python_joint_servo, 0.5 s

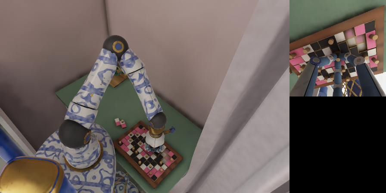R joints 16 55 -58 135 82 44 43, 181 -291 803, 0 0 -100, -100 0 0, 7, tips 0 -11 146, 11 6 146, -10 6 146. Torso joints 545. Base. Camera -306 -267 1784, 64 4 -77, 10 -99 3
arm.servo_j([0.285, 0.958, -1.006, 2.356, 1.426, 0.772, 0.745])
arm.gripper.move(0.007)
arm.move_thumb(0.000, -0.011, 0.146)
arm.move_index(0.011, 0.006, 0.146)
arm.move_middle(-0.010, 0.006, 0.146)
torso.move(0.545)
base.move(0.000, 0.000, 0.000)

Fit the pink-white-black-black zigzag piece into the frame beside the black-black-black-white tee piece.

arm.servo_j([0.296, 0.970, -0.988, 2.353, 1.450, 0.765, 0.729])
arm.gripper.move(0.010)
arm.move_thumb(0.000, -0.014, 0.146)
arm.move_index(0.012, 0.007, 0.146)
arm.move_middle(-0.011, 0.007, 0.146)
